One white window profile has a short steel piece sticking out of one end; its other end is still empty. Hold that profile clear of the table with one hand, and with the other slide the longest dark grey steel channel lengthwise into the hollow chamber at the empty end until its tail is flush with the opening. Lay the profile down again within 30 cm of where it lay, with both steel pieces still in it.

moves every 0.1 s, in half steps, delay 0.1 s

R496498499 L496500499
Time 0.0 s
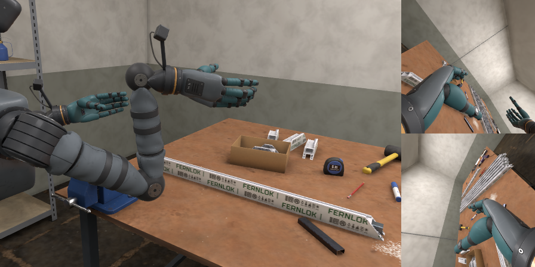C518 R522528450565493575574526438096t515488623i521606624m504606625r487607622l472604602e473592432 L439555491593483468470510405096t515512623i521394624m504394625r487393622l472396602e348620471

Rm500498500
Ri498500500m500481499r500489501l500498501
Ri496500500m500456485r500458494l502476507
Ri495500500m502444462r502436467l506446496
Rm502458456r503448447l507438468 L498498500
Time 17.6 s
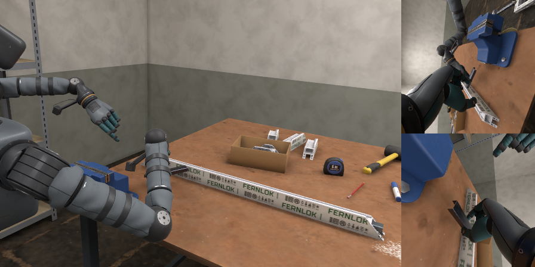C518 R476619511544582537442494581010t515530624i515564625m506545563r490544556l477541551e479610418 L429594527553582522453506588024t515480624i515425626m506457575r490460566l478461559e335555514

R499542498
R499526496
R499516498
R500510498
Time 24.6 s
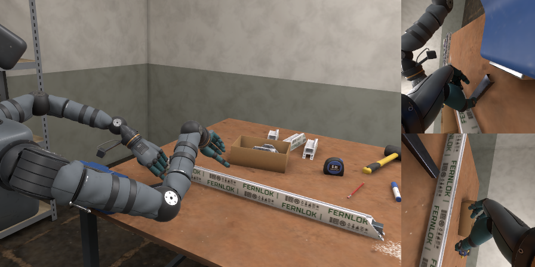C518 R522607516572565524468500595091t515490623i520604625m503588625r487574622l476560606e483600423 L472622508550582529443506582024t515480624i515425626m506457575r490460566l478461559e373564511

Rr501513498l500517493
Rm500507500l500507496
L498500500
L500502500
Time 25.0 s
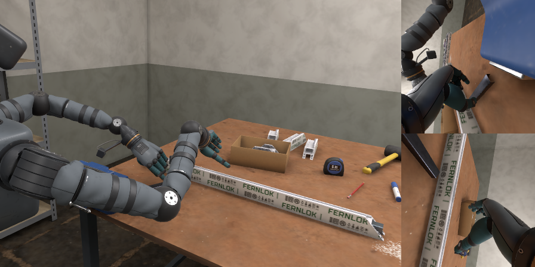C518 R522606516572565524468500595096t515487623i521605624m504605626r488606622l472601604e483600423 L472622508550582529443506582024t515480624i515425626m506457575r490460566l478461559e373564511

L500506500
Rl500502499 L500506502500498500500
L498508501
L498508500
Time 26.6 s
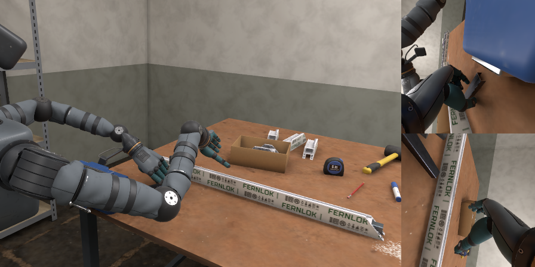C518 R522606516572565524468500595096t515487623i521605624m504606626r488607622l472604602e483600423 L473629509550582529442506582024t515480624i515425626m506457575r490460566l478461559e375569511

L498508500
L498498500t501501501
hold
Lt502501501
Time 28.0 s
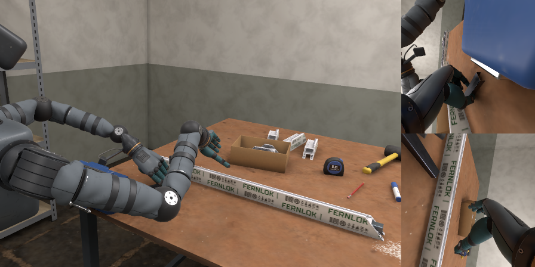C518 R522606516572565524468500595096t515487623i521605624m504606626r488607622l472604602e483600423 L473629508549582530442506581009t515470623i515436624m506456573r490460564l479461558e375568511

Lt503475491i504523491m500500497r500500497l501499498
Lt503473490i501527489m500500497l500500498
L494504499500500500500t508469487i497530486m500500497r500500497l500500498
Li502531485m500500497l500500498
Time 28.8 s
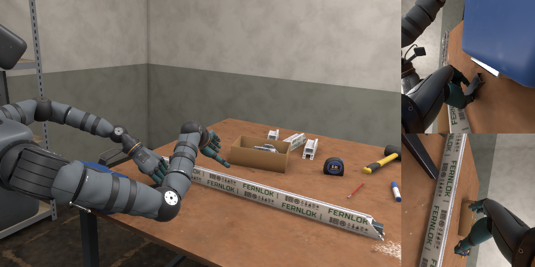C518 R522606516572565524468500595096t515487623i521605624m504606626r488607622l472604602e483600423 L473629509550582530442506581008t515470624i516437625m506456566r490459558l478459553e375568511

Lt505469487i506528488m500499498l500499499
Rt500503501i500493501m500498500r500497500l500498501 L499494498t504470488i505527489m500499499r500499499
Rt500508501i500488501m500492499r500491500l500494503 L499472498i505527488r499499499
R498498500500502500500t500511502i500485501m500489500r500488500l500492504 L496444499
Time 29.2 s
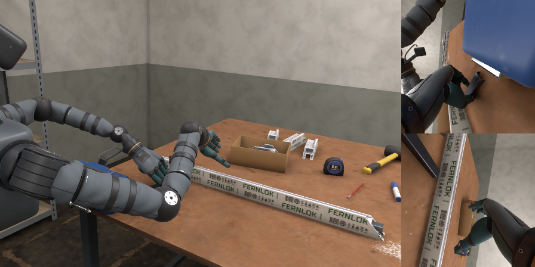C518 R522606516572565524468500595096t515488623i521604625m504606626r488607622l472604603e483600423 L473629508549582530442506581009t517470624i515437625m506455563r490458556l478458551e375568511

R496498499500508500500t500511501i500488500m500488500r500488500 L496418499
R494500500500518500500t500512500i500495500m500488500r500488500l500495502 L492406500
R495502503500526500500t500505500i500501500m500500499r500495500l501493503 L468412502498506500500t502470488i504529487r500499500
R495502503500530500500t500511500i500493500m500498500r500495500l501493503 L441428503498514500500
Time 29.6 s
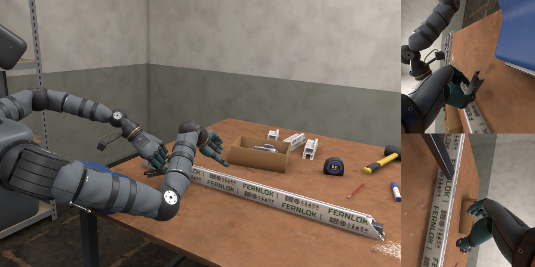C518 R522607516574565519475500597073t515501625i521588625m504592625r488592622l472596607e482600425 L473613509550582530442506581009t517470624i517436625m506455563r489458556l478458551e373558510

R495502503500532498500t500501500i500498500m500498500r500498500 L416454507500522498500
R495502503500534498500t500505500i500498500m500497500 L400478509500526498500
R497502503500534500500t501522497i500490499m500491499 L394488510500526500500t502471488i505527488
R497502503500534500500t500499500i501500500m500499500 L393490507500526500500
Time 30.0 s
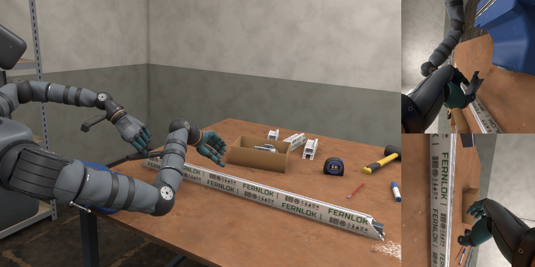C518 R522608516576565501499499600065t515508625i521585626m504589625r488587622l473589609e478601431 L456602510554581522454506589009t517470624i515437625m506455563r490457556l478458551e357555514

R498502501500534500500t500495500i500502500m500499501 L395492508500528500500t501472489
R498502501500534500500i500507500 L395492508500528500500t501471488i504528488
R497504503499534498500 L395490508500528500500t502470488i504529487
R500504502500532498500 L397492508500526500500
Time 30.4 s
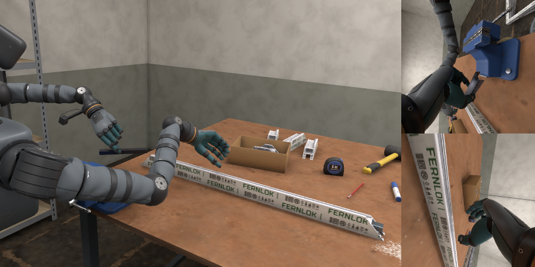C518 R522608516573565481525500597062t515509625i521585625m504587626r488587622l473589609e473599440 L434599511558581511473506596009t516470624i517436625m506455563r490457556l478458551e338559515

R500508502500528500500 L399494507500526500500
R500516500500524500500 L404494504500526502500
R500522500500520500500 L418494499500522502500
R500524498500514500500 L433496495500518500500
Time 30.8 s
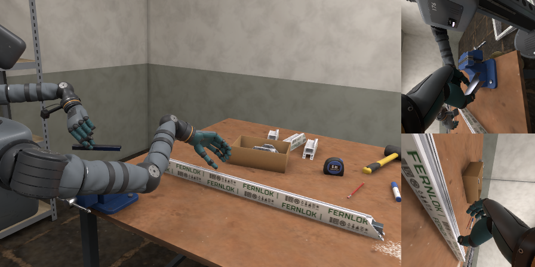C518 R521611516568565465546500589064t515508625i521586625m504587626r488587622l473589609e468595448 L412597513560580500492506599009t515470624i517436625m506455563r490457556l478458551e324562513

R499514498500508498500 L449498491500514500500
R499504496 L461500490500510502500
L479500495
L495500497
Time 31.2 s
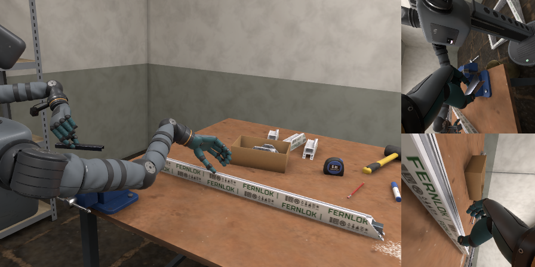C518 R521614516565564460553500585064t515508625i521586625m504587626r488587622l473589609e465594450 L399597511559580493503506600009t515470624i517436625m506455563r490457556l478458551e317563510

hold
hold
hold
hold
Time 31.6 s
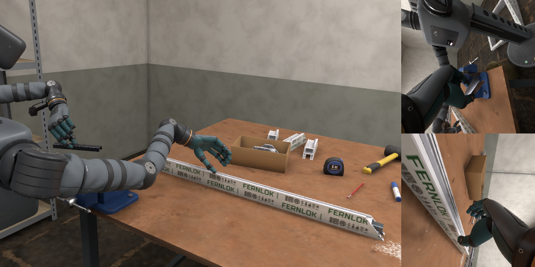C518 R521614516565564460552500585064t515508625i521586625m504587626r488587622l473589609e466594450 L399597511559581493503506600009t515470624i517436625m506455563r490457556l478458551e317563510

hold
R501500494
L503498497
R501500494
hold
Lt505470488
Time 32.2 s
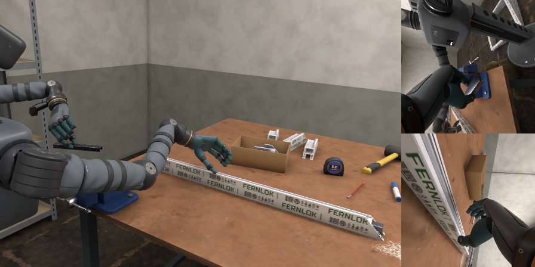C518 R522614516565564460552500585064t515508625i521586625m504587626r488587622l473589609e466594450 L399597511559581493503506600009t515470624i517436625m506455563r490457556l478458551e318563510

hold
R499504496
R499516496
R501528496
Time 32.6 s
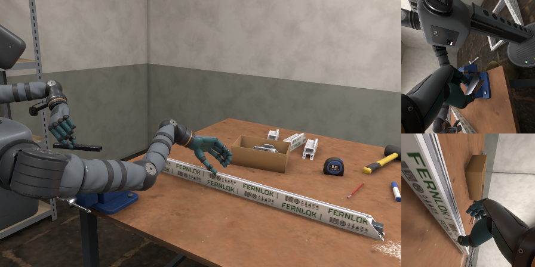C518 R522615516565564460552500585064t515508625i521586625m504587626r488587622l473589609e466595450 L399597511559581493503506600009t517470624i517436625m506455563r490457556l478458551e318563510

R501536496
R499538496
R499534496
R501530496
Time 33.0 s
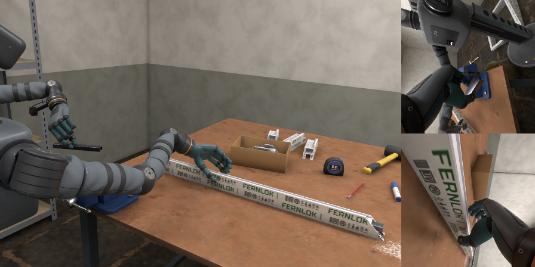C518 R522623516565564460552500585064t515508625i521586625m504587626r488587622l473589609e465598449 L399597511559581493503506600009t517470624i517436625m506455563r490457556l478458551e317563510

R500524498
R499516498
hold
R499502496
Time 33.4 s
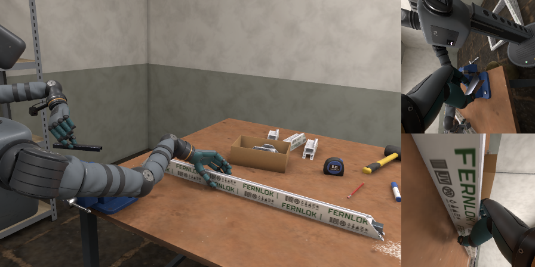C518 R522627516565564460552500585064t515507625i521586625m504587626r488587622l473589609e464599449 L399597511559580493503506600009t517470624i517436625m506455563r490457556l478458551e317563510

hold
hold
Ri500494500m500495499r500495500l500497500 L501500496
hold
Rm500495500r500495500
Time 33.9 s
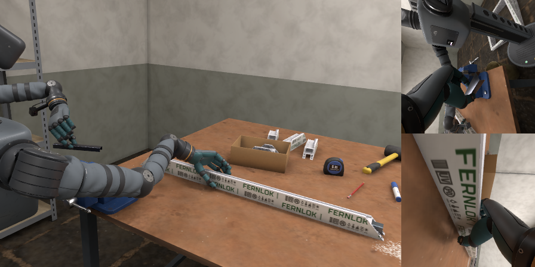C518 R522627516565565460552500585062t515507625i521583625m504584625r488585622l473586610e464599449 L399597511559580493503506600009t517470624i517436625m506455563r490457556l478458551e318563510

Ri500495500m500495500r500495500l499497500
Ri500495500m500495500r500495500l500496500
Ri500495500m500495500r500495500l500496500
Ri500495500m500495500r500495500l500497500
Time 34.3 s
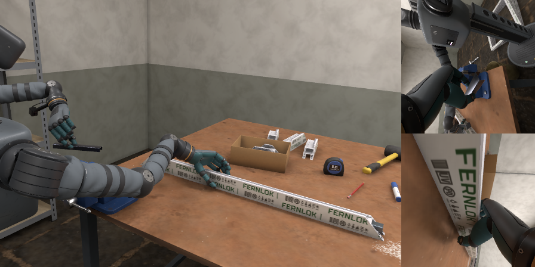C518 R522627516565565460552500585055t515507625i521577625m504578625r488579622l473582610e464599449 L399597511559581493503506600009t517470624i517436625m506455563r490457556l478458551e318563510

Rt500499500i500495500m500495500r500495500l500497500
Ri500495500m500495500r500495500l500497500
Rt500506500i500498500m500499500r500495500l500495500
Rt502526497i500490498m500495498r500497499l500493500
Rt504542491i499481495m500491497r500495499 Lt503470488
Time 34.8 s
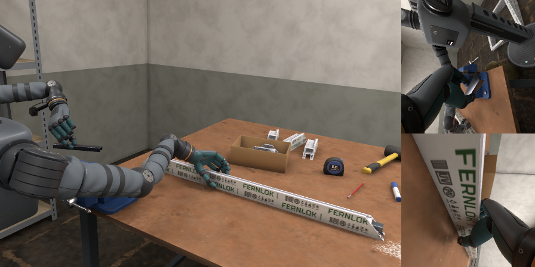C518 R522627516565565461552500585052t515507625i521573626m504574626r488573622l473578610e464599449 L399597511559581493503506600009t517470624i517436625m506455563r490457556l478458551e318563510

Rt504542487i499476492m500487495r500492498
Rt503534489i499475492m500487496
Rt504539486i500469490m501480495l500494500
Rr501491498l500493500
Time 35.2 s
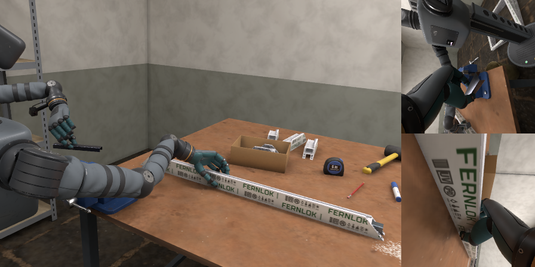C518 R522628516566565461551500586038t515520624i520572625m504573625r487573622l473572610e464600448 L399597511559580493503506600009t517470624i517436625m506455563r490457556l478458551e318563510

hold
hold
hold
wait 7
R498478493497502497500 L499486498
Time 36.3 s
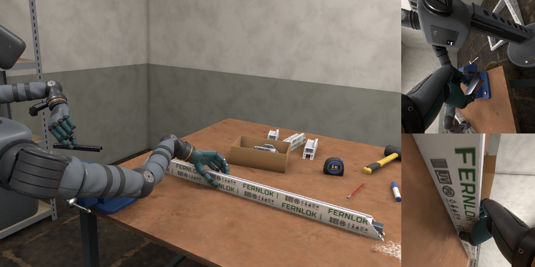C518 R522627516566564461551499586037t516519624i523571626m505571626r488572622l472565610e464600448 L399597511559581493503506600009t517470624i517436625m506455563r490457556l478458551e317563510

R497450495493504494500 L499476498e504484499
R499418498493502488500 L499482496e508488502
R495402497492502483500 L499492496e506494501
R495402495490498483500t495542484i496470489m499485493r500496499 Le507502504
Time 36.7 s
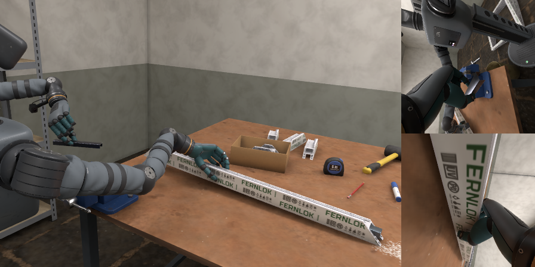C518 R522619516568561459552500586037t522518624i524571626m505569626r488567621l472565610e465597449 L399594511559581493503506600009t517470624i517436625m506455563r490457556l478458551e317562510

R491412494491490485500
R491442487492482490500
R490472481496478493500t491541485r500498500
R489490479497476497500
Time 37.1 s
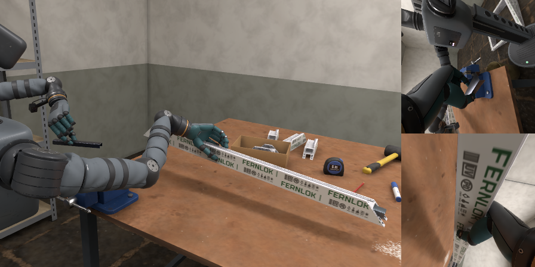C518 R521601515576553461546500589037t523519624i521571626m503569626r488564620l472565610e468593448 L399594511559581493503506600009t517470624i517436625m506455563r490457556l478458551e318562510

R490490481497476497500t491541485
R488490482497474495500
R489490481497474495500t490541484r500497500
R489490481497476497500
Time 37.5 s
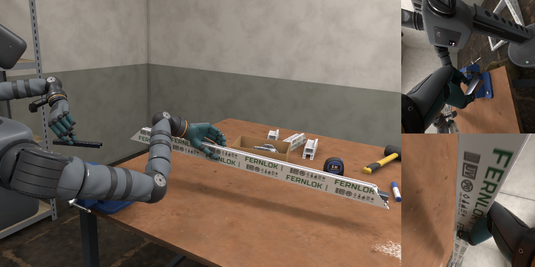C518 R519600512582552476528500596037t522518624i521571626m503569626r488564620l472565610e474599439 L399594511559581493503506600009t517470624i517436625m506455563r490457556l478458551e318562510

R490488481497476497500t489541484m502484493r501496499 Lt502470488
R490488483499476496500e522502462
R490490483499478496500
R491492485499482496500t490541484i499471489r501495499
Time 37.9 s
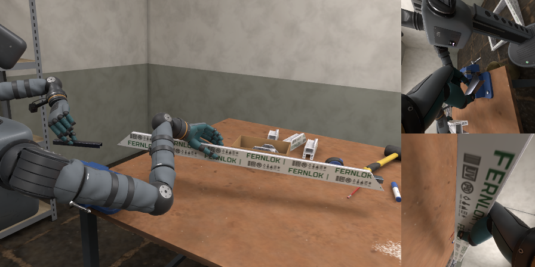C518 R517598509585552492509501600037t519518624i521570626m505570626r488565621l472565610e479601430 L399594511559581493503506600009t516470624i517436625m506455563r490457556l478458551e318562510

R493492488499486496500
R494492490497488495500
R496492493499492496500
Ri496473489r500492497
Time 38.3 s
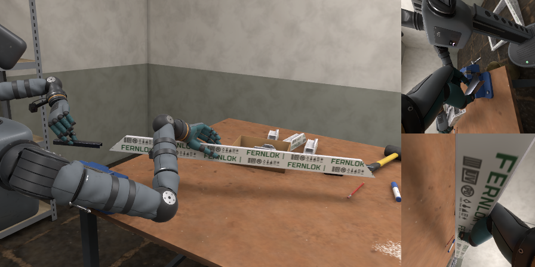C518 R516597507585552502496501600038t516517624i524570626m506570626r488567622l472565610e482601424 L399594511559581493503506600009t515470624i517436625m506455563r490457556l478458551e318562510

R497496497499500496500
R499496498500500494500
hold
R499496498500500494500
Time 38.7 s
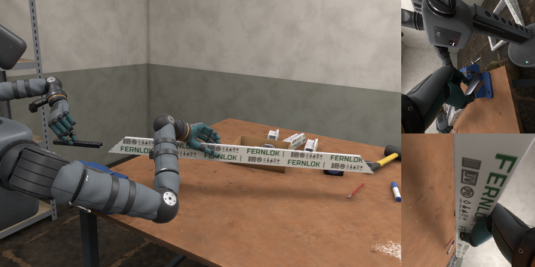C518 R516597507585552504495501600038t514517624i523569626m506570626r488567622l472565610e482601423 L399594511559581493503506600009t515470624i517436625m506455563r490457556l478458551e318562510

R497496497500500494500
hold
Rt497541485r501491497
hold
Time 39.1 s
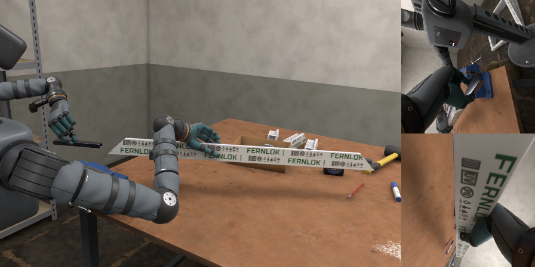C518 R516597506586551504495501600038t514517624i523569626m506571626r488567622l472565610e482601423 L399594511559581493503506600009t515470624i517436625m506455563r490457556l478458551e318562510

hold
R498494500 L496500499
hold
hold
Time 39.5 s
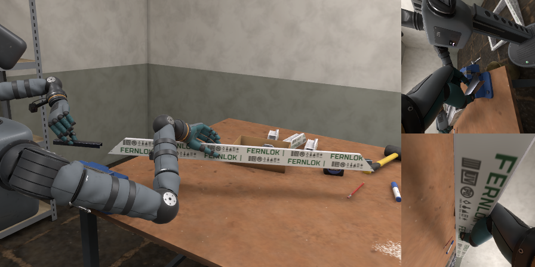C518 R516597507586552504495501600038t514517624i523569626m506571626r488567622l472565610e482601423 L399594511559581493503506600009t515470624i517436625m506455563r490457556l478458551e318562510

hold
L506496493498498500500
L516494488494496500500
Rt498541485i497472489 L523494483492494500500
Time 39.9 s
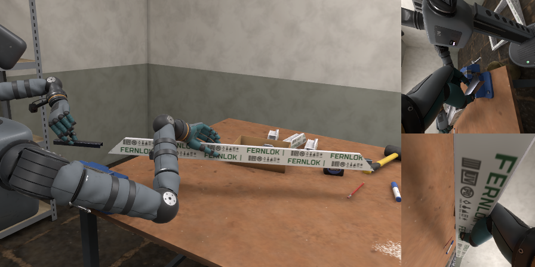C518 R516597507586552504495501600038t514517624i523569626m506571626r488567622l472565610e482601424 L400594511559580493502508600009t515470624i517436625m506455563r490457556l478458551e318562510

L525494484490494499500
L520494485492496500500
L516494488494496500500t505470488
L509496490
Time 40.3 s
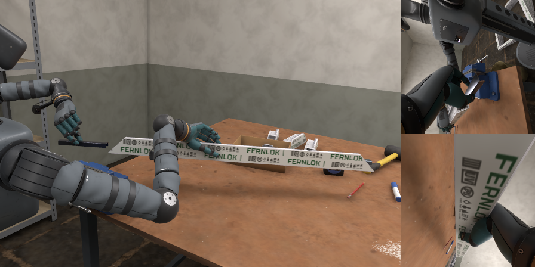C518 R516597507586552504495501600038t515517624i524569626m506570626r488567622l472565610e482601424 L405592508559580490498514599009t515470624i517436625m506455563r490457556l478458551e321562511

L501498494498498500500
hold
hold
Rt499541485m499483493r501490496 L511496499500502500500
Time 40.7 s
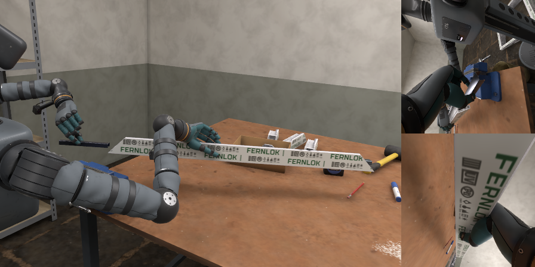C518 R516597507586552504495501600038t515517624i524569626m506570626r488567622l472565610e482601424 L406592507559580489497516599009t517470624i517436625m506455563r490457556l478458551e321562511

L523494500500504502500
L535496499
L542498496
L544500497e547488510
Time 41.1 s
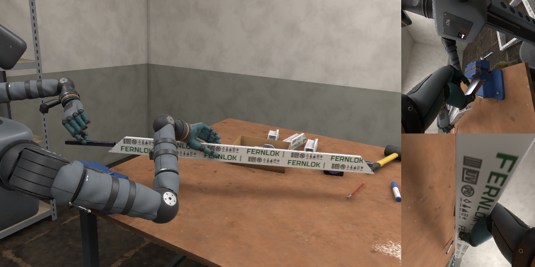C518 R516597507586551504495502600038t516517624i523569626m504570626r488567621l472565610e482601424 L412592507558581487499516599009t518470624i517436625m506455563r490457556l478458551e326561513

L550500498t500470487
L552500499t495471487i505531486
L550502498t490472488i505532485
Rt494543485r501494498 L546502497t488474489i507534484
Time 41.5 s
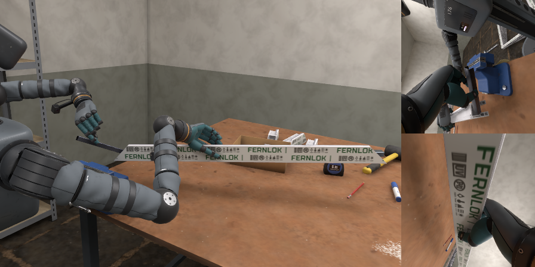C518 R517597506587550502497502600038t518516624i523569626m504569626r488564620l472565610e482601424 L423592507557581488498516599005t528465622i515435625m506455563r490457556l478458551e336559515

L542502496t487474489
L540500498t486474489i506533484
L533498498t485475489
L515500498t498483493i503516493
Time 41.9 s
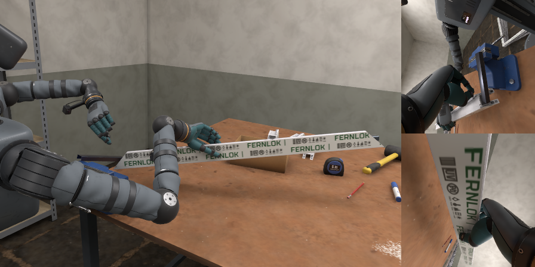C518 R516597507587549503495501600038t514515624i523568625m504569625r488566620l472565610e482601423 L432592507557581488498516599000t520457620i517449621m506455563r490457556l478458551e345558516

R497496497500498500500t501544485i497474490 Lt499486494i502513494
Lt496507503i498491503m500501511r500503510l501503508
R494494499 Lt495511504i498491503r500503509
L496500499
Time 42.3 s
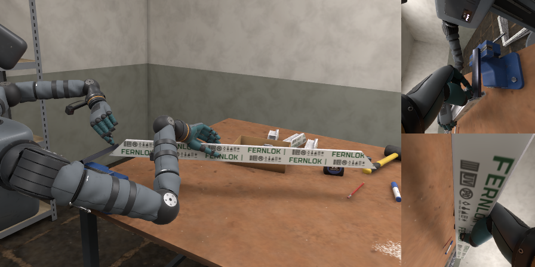C518 R516597506586551505494501600038t513516624i523568625m504569626r489567621l472565610e482601423 L433592507558581488498516599000t519459621i517446623m506457568r490459561l478460555e347558516

R496496499 Lt498507502i499494502m500500502
Lm500500501r500500501l500500501
Lt499503500i500499500
Rt502544485
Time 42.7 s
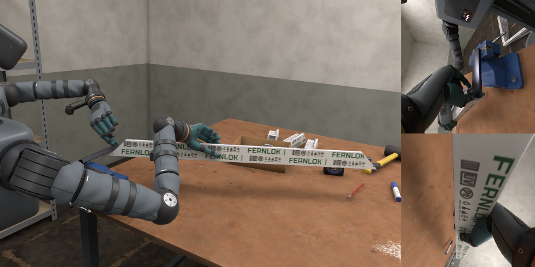C518 R516597507586551504494501600038t513516624i523568625m504569626r489566621l472565610e482602423 L433592507558581488498516599005t515467624i515438625m506457574r490460565l478461559e347559516

hold
Lt500501501
hold
hold
R495494495 L497498495
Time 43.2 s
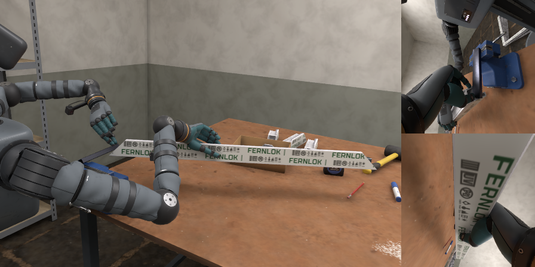C518 R516597507586551504494501600038t514516624i523568625m504569626r489566621l472565610e482602423 L433592507558581488498516599006t515469625i516438625m506456574r490460566l478461560e347559516

R494494490t503544485i497474490 L496498491
R493494486 L495498486
R494494484 L494500484t501500500
R492494482i499475491 L493500480t501499500
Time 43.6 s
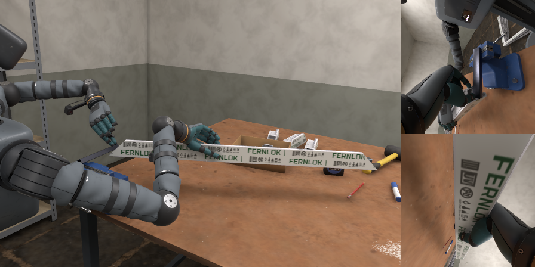C518 R516597505586550505494501600038t514516624i520568625m504569626r489566621l472565610e482602421 L433592505558581488498516599007t515469625i516438625m506456574r490460566l478461560e346558516

R491492477 L492498475
R490492475 L491498473
R491492473i502476492 L492498473t501498499
R491494473499502498500 L492498473
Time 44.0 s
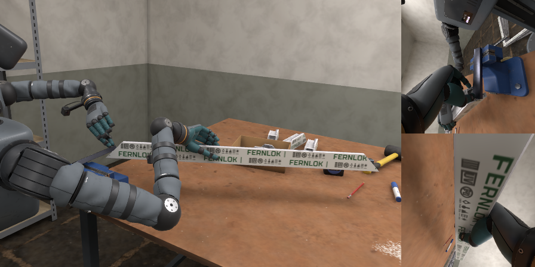C518 R515597500586550505493501600038t514516624i518568625m504569625r489566620l472565610e483602418 L432591501558581488498516599007t515469625i516438625m506456574r490460566l478461560e344558515

R492494475 L492498475t501498499
R491492477i500475491 L491498477
R493492480 L493498478
R494494482 L495500480
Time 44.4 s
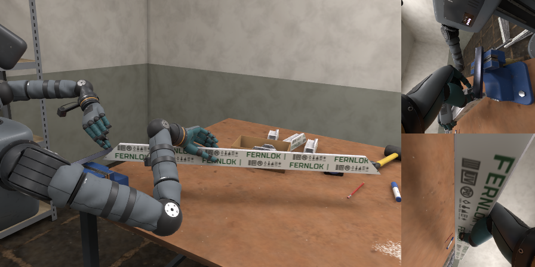C518 R514596495587550505493502600038t515516624i520568625m504569626r489566621l472565610e484603413 L431591495558581488498516599005t515467624i516438625m506456574r490460566l478461560e341557515

R493494486 L494500484
R493494488 L495500488
R494494492 L496498493
hold
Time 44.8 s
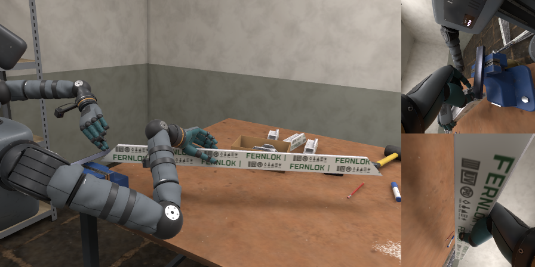C518 R513596492587550505493502600038t515516624i520568625m504569626r489566621l472565610e485603410 L430591492558581488498516599005t515467624i516438625m506456574r490460566l478461560e340557515

hold
Lt500500501
hold
R496494499500502500500 Lt500501501
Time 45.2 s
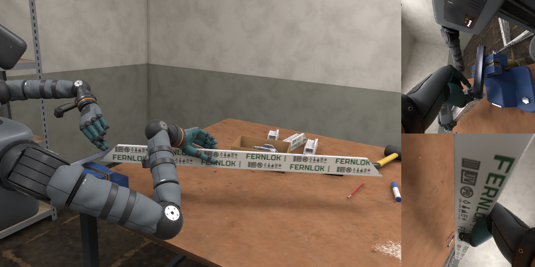C518 R513596492587550505493502600038t515516624i520568625m504569626r489566621l472565610e485603410 L430591492558581488498516599005t515467624i516438625m506456574r490460566l478461560e340557515

hold
hold
R496498499
R496504499 Lt500500499
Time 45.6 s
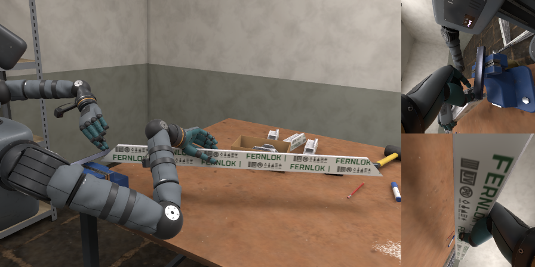C518 R513596492586550504494502600038t515516624i520568625m504569626r489566620l472565610e485603410 L430591492558581488498516599005t515468625i516438625m506456574r490460566l478461560e340557515

R496508499
R496508499
R498506500
R500508500
